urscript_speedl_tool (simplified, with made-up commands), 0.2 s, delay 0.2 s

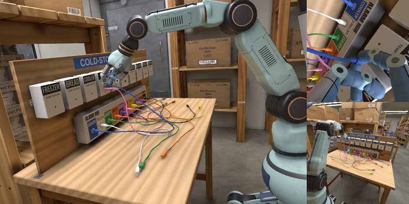R -189 128 800, -55 81 20, -77 -58 27, 17, tips 0 28 100, 11 3 142, -11 2 142. Base. Camera 371, -2 26 97, 100 8 0

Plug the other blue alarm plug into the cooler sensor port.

speedl(in_tool([0.043, 0.004, 0.057, 0.07, -0.03, 0.04]), a=5)
rq_move(250)
set_thumb([0.000, 0.000, 0.000])
set_index([0.000, 0.000, 0.000])
set_middle([0.000, 0.000, 0.000])
set_base([0.000, 0.000, 0.00])
